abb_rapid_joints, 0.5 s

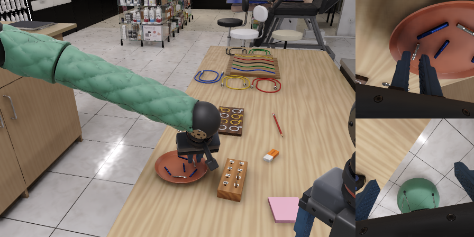R joints 89 38 -82 97 90 -98 59, 821 -145 207, 0 0 -100, 0 -100 0, 110. L joints 99 34 -120 78 74 -75 111, 971 338 28, 23 42 -88, -88 48 0, 14. Torso joints 627. Camera 530 -210 547, 50 72 -48, 81 -58 -2
T_ROB_R: MoveAbsJ [89.5,38.2,-81.9,96.8,90.0,-97.6,58.7], vmax, fine, tool0;
T_ROB_R: g_MoveTo 110.0;
T_ROB_L: MoveAbsJ [98.9,34.1,-120.4,78.5,73.9,-74.6,111.3], vmax, fine, tool0;
T_ROB_L: g_MoveTo 14.3;
Set_torso [626.7];

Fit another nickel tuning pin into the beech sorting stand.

T_ROB_L: MoveAbsJ [98.3,33.5,-121.0,78.5,72.1,-74.6,112.7], vmax, fine, tool0;
